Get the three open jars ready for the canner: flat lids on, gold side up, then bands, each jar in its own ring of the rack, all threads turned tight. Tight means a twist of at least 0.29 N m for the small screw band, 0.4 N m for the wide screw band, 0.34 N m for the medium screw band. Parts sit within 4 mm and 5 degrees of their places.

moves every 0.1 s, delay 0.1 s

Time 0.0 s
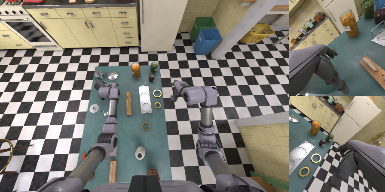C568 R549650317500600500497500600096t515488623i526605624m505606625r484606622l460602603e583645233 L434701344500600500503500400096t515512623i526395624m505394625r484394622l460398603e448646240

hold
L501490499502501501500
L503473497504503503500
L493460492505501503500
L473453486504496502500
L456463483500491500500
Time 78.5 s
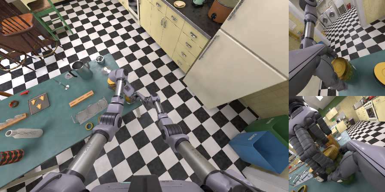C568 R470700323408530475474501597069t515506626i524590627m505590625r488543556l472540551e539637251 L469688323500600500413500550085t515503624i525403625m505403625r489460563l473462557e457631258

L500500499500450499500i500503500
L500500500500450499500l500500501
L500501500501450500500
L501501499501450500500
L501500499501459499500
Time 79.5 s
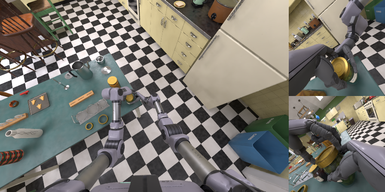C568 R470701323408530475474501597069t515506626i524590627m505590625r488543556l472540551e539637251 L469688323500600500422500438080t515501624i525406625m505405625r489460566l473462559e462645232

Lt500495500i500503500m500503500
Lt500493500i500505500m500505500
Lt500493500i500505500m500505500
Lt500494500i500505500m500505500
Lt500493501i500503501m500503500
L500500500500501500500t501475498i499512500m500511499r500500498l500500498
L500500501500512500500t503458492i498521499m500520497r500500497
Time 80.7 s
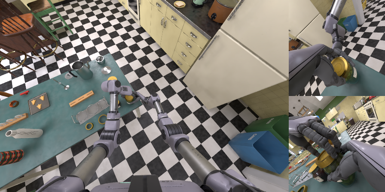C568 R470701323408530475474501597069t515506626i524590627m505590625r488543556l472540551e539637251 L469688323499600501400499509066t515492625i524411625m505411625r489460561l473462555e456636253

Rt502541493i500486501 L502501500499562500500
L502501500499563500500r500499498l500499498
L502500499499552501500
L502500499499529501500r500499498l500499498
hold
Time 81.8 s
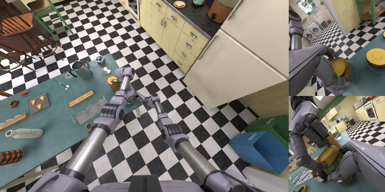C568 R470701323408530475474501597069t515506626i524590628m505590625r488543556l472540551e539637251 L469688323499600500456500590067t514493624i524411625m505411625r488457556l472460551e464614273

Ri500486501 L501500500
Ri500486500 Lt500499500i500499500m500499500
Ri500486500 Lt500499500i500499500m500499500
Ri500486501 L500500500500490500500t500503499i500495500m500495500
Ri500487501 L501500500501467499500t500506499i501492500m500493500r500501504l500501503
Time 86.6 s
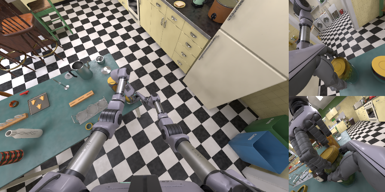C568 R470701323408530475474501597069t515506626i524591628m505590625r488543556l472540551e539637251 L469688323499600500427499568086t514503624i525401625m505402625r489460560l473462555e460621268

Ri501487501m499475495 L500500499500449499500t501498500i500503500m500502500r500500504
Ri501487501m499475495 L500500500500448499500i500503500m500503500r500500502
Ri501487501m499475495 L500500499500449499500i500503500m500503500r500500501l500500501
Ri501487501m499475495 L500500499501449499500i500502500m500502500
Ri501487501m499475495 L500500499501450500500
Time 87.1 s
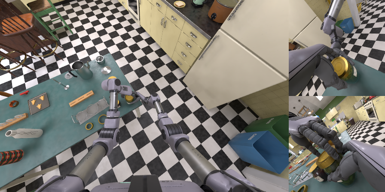C568 R470700323408530475474501596069t515506626i524591628m505590625r488543556l472540551e539637251 L469688323500600499401499484082t515501624i525405626m505404625r489460566l473462559e456639246

Ri501487501m499475495 L501500499500454500500m500501500
Ri501486500m499475495 L501500500501472500500
Ri501487500m499475495 L500500501501489500500
Ri501487501m499475495
Ri501487501m499475495
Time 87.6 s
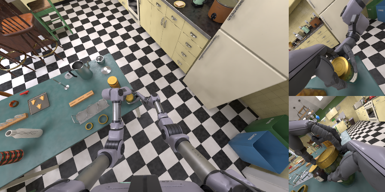C568 R470700323408530475474501597069t515506626i524590627m505590625r488543556l472540551e539637252 L469688323500600500423500436081t515501624i525406626m505405625r489460566l473462559e462645231

Ri501487501m499475495 Lt500497500i500501500m500502500
Ri501487501m499475495 Lt500494500i500504500m500505500
Ri501487501m499475495 L501500500500501500500t500494500m500505500
Ri501487501m499475495 Lt500494500i500504500m500505500
Ri501487501m499475495 Lt500494500i500499500m500505500
Ri501487501m499475495 Lt500490500i500504500
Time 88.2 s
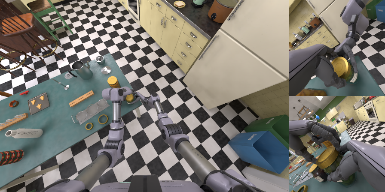C568 R470700323408530475474501597069t515506626i524591628m505590625r488543556l472540551e539637251 L469688323500600500422500437070t515495624i524409625m505411625r489460566l473462559e462645232

Ri501487501m499475495 L500500500500506500500t501472497i499514500m500513498r500500498l500500498
Ri501487501m499475495 L500501500500527500500t503456491i498522499m500521496r500500497
Ri501487501m499475495 L500501500500548500500t504452488i498524498m500524494r500500497l500500497
Ri501487501m499475495 L500500501499560500500t505451486i498526497m500526494r500500497
Ri501487501m499475496 L500501501499562500500r500500497l500500498
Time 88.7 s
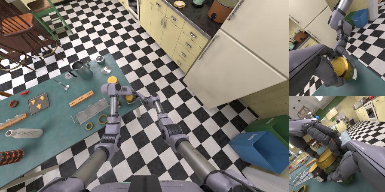C568 R470701323408530475474501597069t515506626i524591628m505590625r488543556l472540551e539637251 L469689323500600501402500478066t514492624i524411625m505411625r489460563l473462557e457643239

Ri501487501m499475496 L501501501499563500500t506452486r500500497l500500498
Ri501487501m499475495 L501501500500561500500r500499497l500500498
Ri501487501m499474495 L501500499500561500500
Ri501487501m499475495 L501500499499556500500r500499498l500499498
Ri501487501m499475495 L500500499499536500500
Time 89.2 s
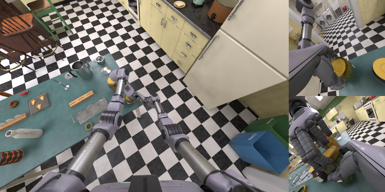C568 R470701323408530475474501597069t515506626i524591628m505590625r488543556l472540551e539637251 L469689323500600500437500577066t514492624i524411625m505412625r488459558l473462554e460623266

Ri501487501m499475495 L500500499500514500500
Ri501487501m499475495 Lt506451486r500499499l500499498
Ri501487501m499475495
Ri501487501m499475495 Lt505462493i498519499m500519497l500499499
Ri501487501m499475495 Lt502487499i499506500m500507499l500500501
Ri501487501m499475495 L499500500499500500500t500501500i500499500m500500501r500501501l500501501
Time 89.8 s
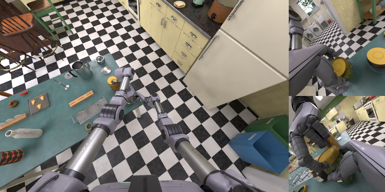C568 R470700323408530475474501597069t515506626i524591628m505590625r488543556l472540551e539637251 L469689323500600500455500589066t514492624i524411625m505412625r488458556l472460551e463615273

Ri501487501m499475495 Lm500499500l500501501
Ri501487501m499475495 Li500499500
Ri501487501m499475495 Lt500499500m500500499
Ri501487501m499475495 L500500499500497500500t500502500i500497500m500498500
Ri501487501m499475495 L500500500500481500500t501505499i501493500m500494500r500501502l500501502
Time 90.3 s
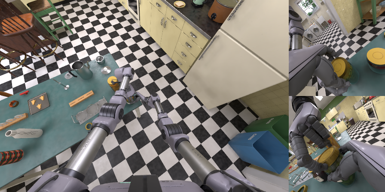C568 R470700323408530475474501597069t515506626i524591628m505590625r488543556l472540551e539637251 L469689323500600499455501589071t513495624i525409625m505410625r488459557l473461552e463614274

Ri501487501m499475495 L499501500500463500500t502510499i501491500m500490500r500501505l500501505
Ri501487501m499475495 L498501500500453500500t501507500i501495500m500493500r500501506
Ri501487501m499475495 L499500499500449500500t501502501i500499500m500498500r500500505l500500504
Ri501487501m499475495 L500500499500450500500t500498501i500502500m500502500r500500504l500500503
Ri501487501m499475495 L500500499500449500500i500503500m500503500
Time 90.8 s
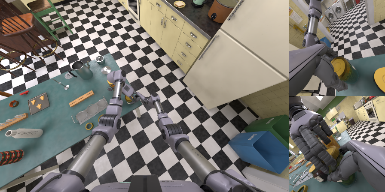C568 R470700323408530475474501597069t515506626i524591628m505590625r488543556l472540551e539637251 L469689323499600499412500547088t515504624i525400625m505401625r489460564l473462557e457629260

Ri501487501m499475495 L500500500501450500500t500498500i500503500m500503500
Ri501487501m499475495 L500500500501450500500i500502500m500503500
Ri501487501m499475495 L500500499501450500500i500502500
Ri501487501m499475495 L500500499501453500500i500502500
Ri501487501m499475495 L500500500501471500500
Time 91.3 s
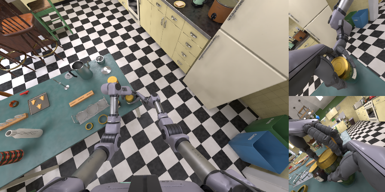C568 R470700323408530475474501596069t515506626i524591628m505590625r488543556l472540551e539637251 L469689323499600499409499459081t515501624i525405625m505405625r489460566l473462559e458644238

Ri501487501m499475495 L501500501501488500500
Ri501487501m499475495
Ri501487501m499475495 L500500500500500500500
Ri501487501m499475495
Ri501487501m499475495 L500500500t500498500i500502500m500502500
Ri501487501m499475495 Lt500495500i500505500m500505500
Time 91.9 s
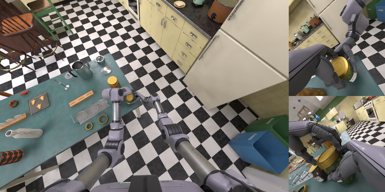C568 R470700323408530475474501597069t515506626i524591628m505590625r488543556l472540551e539637251 L469689323500600499423500436080t515501624i525406625m505405625r489460566l473462559e462645231

Ri501487501m499475495 L501500500t500495500i499505500m500505500
Ri501487501m499475495 L501500500500501500500t500495500i499505500m500505500
Ri501487501m499475495 Lt500495500i500500501m500501500
Ri501487501m499475495 L500500500t500499500i500499500m500499500
Ri501487501m499475495 L500500500500504500500t500483499i499510500m500509499r500500499l500500499
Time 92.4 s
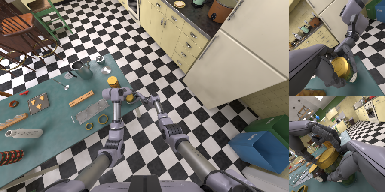C568 R470700323408530475474501597069t515506626i524591628m505590625r488543556l472540551e539637251 L469689323500600500422500437071t515495624i525409626m505409625r489460566l473462559e462645232

Ri501487501m499475495 L500500500500519500500t502466495i498520499m500518497r500500497l500500497
Ri501487501m499475495 L500501501500536500500t503452488i498526498m500525495
Ri501487501m499475495 L500500502500546500500r500500497l500500498
Ri501487501m499475495 L500500501500549500500t504451487i498526497m500525495r500500497l500500498
Ri501487501m499475495 L500500501499549500500l500500498
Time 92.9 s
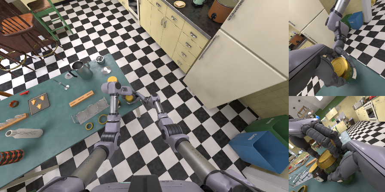C568 R470700323408530475474501597069t515506626i524591628m505590625r488543556l472540551e539637251 L469689323499600500401499483066t514493624i524412626m505412625r489460562l473462556e457642241

Ri502487501m499475495 L501500501499548500500r500500497l500500498
Ri502487501m499475495 L501500501500540499500
Ri502487500m499475495 L501500500500531499500r500499497l500499498
Ri502487501m499475496 L500500499499527500500
R500500500500500500500i502488501m499476496 L499500499500494500500
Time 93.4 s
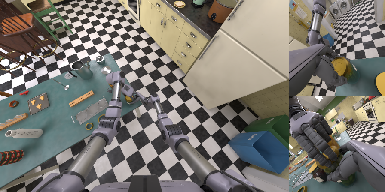C568 R470701323407529476475500597069t516506626i524590628m505589625r488543556l472540551e538637251 L469689324500600500413500550065t520493625i524412625m505414625r488459558l473462553e457630260

Ri502488501m499476496 L499500499t496451486m500522495r500499499l500499498
Rt501542493i502487501m499475496
Ri502487501m499475496
Ri502487501m499475496 Lt504451487i498526497r500499499l500499500
Rt501528498i501492501m499483498
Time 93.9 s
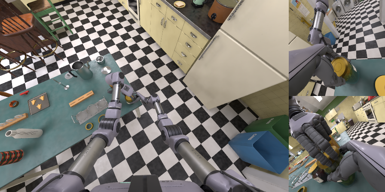C568 R470701323407530477476500597069t515506626i524591628m505590625r488543556l472540551e538637250 L469689323500600500409500541065t513493624i524412625m505412625r488458557l472461551e457631258

Rt500506500i500498500m500496500
Rt500499500i500501500m500501500 L500500500500501500500
R500500500499499500500
Ri500501500m500501500
Rt500500501i500501500 L500500501500501500500t505451487i498526497
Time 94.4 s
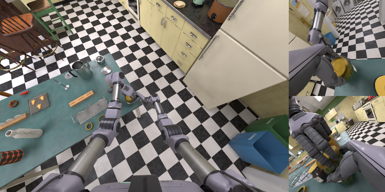C568 R470701323407529476475501597074t516503626i525593628m505592625r488543556l472540551e538637250 L469689323500600500409500541065t513492624i524412625m505412625r488457556l472460551e457631259

R502499500t500498500i500503499m500503500
R509497502t500491498i501508498m500510500r500499504l500499503 L500500500500501500500
R515495504t500488497i501510498m500513500r500499505l501498505 L500498500500500500500
R520493505m500509500r500499506l501498506 L500493500500497500500t507451487i498526497m500524495
R522490505t500495499i500504499m500503500r500499505l500499505 L497483503500493500500
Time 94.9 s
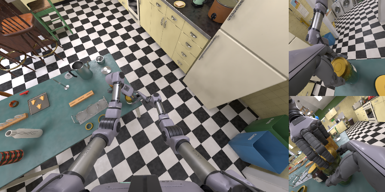C568 R476699324408529476475501597096t515491624i526603625m505604625r488542561l473538556e541639248 L469688323500600500409500540066t513493625i524412626m505412625r488457556l472460551e457631258

R526487504501500501500r500499505 L491465510500485500500
R530482505l500500502 L481449516500479500500
R535479504i500499500r500499502 L469442520500476500500
R537477502500501501500 L458446518500477500500
R538476501500503501500 L445457510500481500500
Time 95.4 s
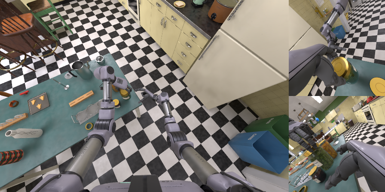C568 R490691326407529476475500597096t515490624i526604625m505605625r489540566l473538559e547643242 L460668329499600500401499511066t515493625i524412626m505412625r488457556l472460551e450632258

R538475500500503501500 L435470500500485500500
R537474499501504500500 L430486489499489500500
R537472499501504499500 L430497482500493499500
R536472497500505497500 L432506475500496499500
R535472497500506496500 L434510472
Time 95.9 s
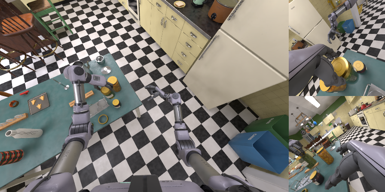C568 R512676326407532484483500599096t515490624i526604625m505605625r489540566l473538559e560648230 L423659324500600500401500489066t515493625i524412626m505412625r488457556l472460551e415631249

R534471497500507496500 L436513469
R535470497500507495500 L436515466500501501500
R534470497500507494500 L437516464500502501500
R532472497500507494500 L440516464500503500500
R531474497500507494500 L440517462500503500500
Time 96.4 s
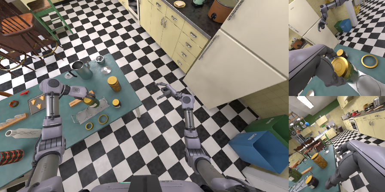C568 R528662325409540495494501600096t515490624i526604625m505605625r489540566l473538559e570649222 L393667308500600500400500490066t515493625i524412625m505412625r488457556l472460551e394625235

R526478497501505495500 L443516463500503500500
R522482498501504497500 L446515464499503500500
R517485499500503498500 L453513468499503501500
R512490500500502499500 L466510476500503501500
R507495500500501499500 L479506485
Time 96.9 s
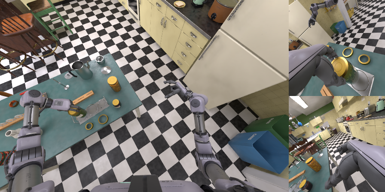C568 R541652324412547502503500600096t515490624i526604625m505605625r489540566l473538559e583647218 L366676289500600500400500496066t515493625i524412626m505413625r488457556l472460551e381616224

R504498500 L490502494500501500500
L497499499
hold
hold
hold
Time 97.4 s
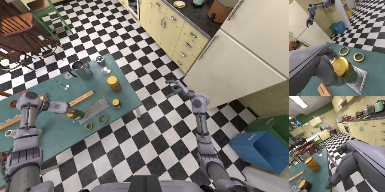C568 R542651324412548503503500600096t515490624i526604625m505605625r489540566l473538559e586646217 L363678286500600500400500497066t515493625i524412626m505412625r488457556l472460551e380615223

hold
L499498501
hold
L499497501
L499497501
